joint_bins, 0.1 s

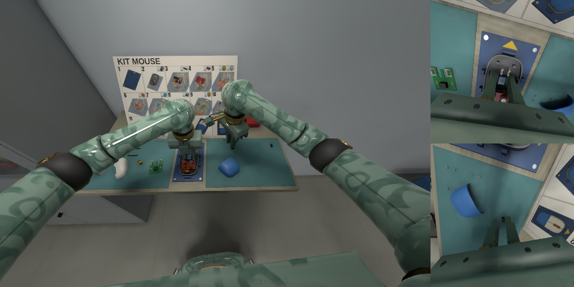R joints 66 19 -55 91 111 -140 -4, 519 -108 51, 0 0 -100, 91 40 0, 16. L joints 71 17 -70 91 104 -123 104, 497 59 20, 2 1 -100, -8 -100 -1, 23. Torso joints 279. Base. Head -6 51. Camera 167 -8 486, 63 -7 -77, -11 -99 0

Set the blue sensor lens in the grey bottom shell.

128 128 128 128 128 128 128 37 128 128 128 128 128 128 128 65 128 128 128 128 128 128
